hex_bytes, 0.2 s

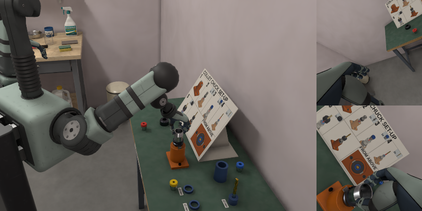R 92 731 1014, 0 100 -1, 95 0 31, 32, tips 13 16 104, 20 59 105, 5 60 105, -8 36 47. L -567 523 1285, 0 100 0, -63 0 -77, 81, tips 13 10 103, 18 -89 104, 3 -89 105, -11 -90 102. Base. Camera 895, 0 51 86, 100 -1 0

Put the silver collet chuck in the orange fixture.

7FB7FD845800800800CA5800800800800800800800800800800800800800800800800800800000800800800800800800800800800800800800800800800
